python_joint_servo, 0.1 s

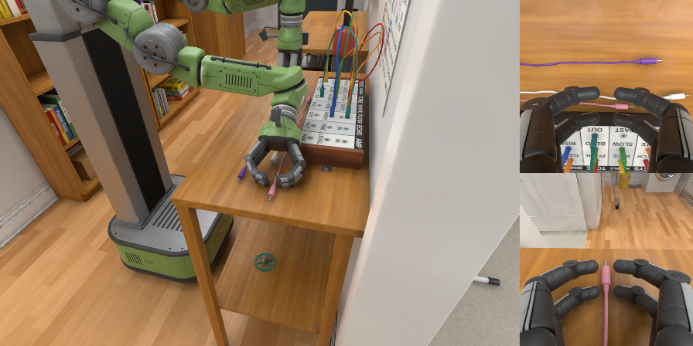R joints -8 17 20 44 87 109 -25, 562 -343 778, 5 -85 -53, -100 -6 0, 16, tips 19 -16 131, 18 16 131, -18 16 131, -18 -16 130. L joints -15 -9 73 38 48 -130 -27, 510 78 844, -2 0 -100, 0 100 0, 16, tips 18 16 130, 18 -16 131, -18 -16 131, -18 16 130. Torso joints 682. Base. Camera 687 -801 1183, -25 75 -61, 96 28 -4
right.servo_j([-0.144, 0.291, 0.351, 0.775, 1.519, 1.900, -0.433])
right.gripper.move(0.016)
right.move_thumb(0.019, -0.016, 0.131)
right.move_index(0.018, 0.016, 0.131)
right.move_middle(-0.018, 0.016, 0.131)
right.move_ring(-0.018, -0.016, 0.130)
left.servo_j([-0.267, -0.149, 1.279, 0.667, 0.834, -2.278, -0.476])
left.gripper.move(0.016)
left.move_thumb(0.018, 0.016, 0.130)
left.move_index(0.018, -0.016, 0.131)
left.move_middle(-0.018, -0.016, 0.131)
left.move_ring(-0.018, 0.016, 0.130)
torso.move(0.682)
base.move(0.000, 0.000, 0.000)

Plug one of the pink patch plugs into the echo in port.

right.servo_j([-0.143, 0.296, 0.347, 0.769, 1.530, 1.896, -0.431])
right.move_index(0.018, 0.015, 0.131)
right.move_ring(-0.018, -0.017, 0.131)
left.servo_j([-0.266, -0.143, 1.275, 0.663, 0.833, -2.276, -0.478])
left.move_thumb(0.018, 0.016, 0.131)
left.move_index(0.018, -0.015, 0.130)
